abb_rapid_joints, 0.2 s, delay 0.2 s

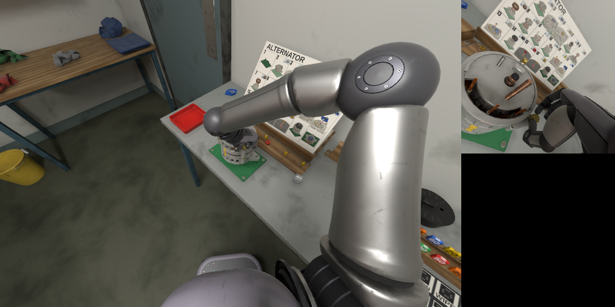R joints 133 13 41 107 -78 -79 142, 470 -92 153, 0 0 -100, 35 -93 0, 8, tips 14 22 90, 15 50 92, 6 36 56, -8 34 50. Torso joints 810. Base. Head -6 54. Camera 124 -8 613, 58 -6 -81, -10 -100 0
MoveAbsJ [133.3,13.2,41.4,107.5,-78.1,-78.9,142.4], vmax, fine, tool0;
g_MoveTo 8.1;
Set_thumb [14.5,22.4,90.2];
Set_index [15.3,49.7,92.1];
Set_middle [5.8,36.5,55.9];
Set_ring [-8.0,34.2,50.1];
Set_torso [810.2];
Set_base [0.0,0.0,0.0];
Set_head [-5.6,54.4];

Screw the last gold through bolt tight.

MoveAbsJ [137.8,21.0,39.4,119.9,-96.1,-65.8,125.5], vmax, fine, tool0;
g_MoveTo 9.8;
Set_thumb [14.3,24.3,90.3];
Set_index [14.3,55.7,92.1];
Set_middle [4.8,36.4,61.2];
Set_ring [-8.0,34.2,54.3];
